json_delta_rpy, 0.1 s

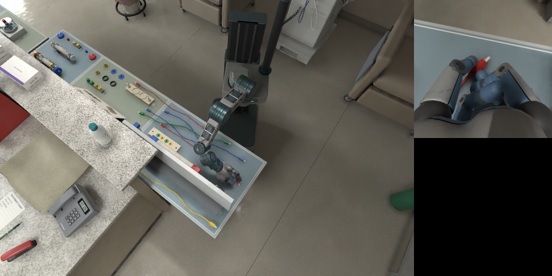R 702 47 791, 21 65 -73, 54 -70 -47, 3, tips 0 -27 166, -16 0 124, 0 -5 144, 23 0 96. Base. Camera 1086 -28 2247, -40 -9 -91, -15 99 -3

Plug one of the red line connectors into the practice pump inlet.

{"arm": {"position": {"x": 1.0, "y": 1.3, "z": 11.1}, "rotation": {"roll": 0.1, "pitch": 0.1, "yaw": -0.4}, "grip": 0.00}}
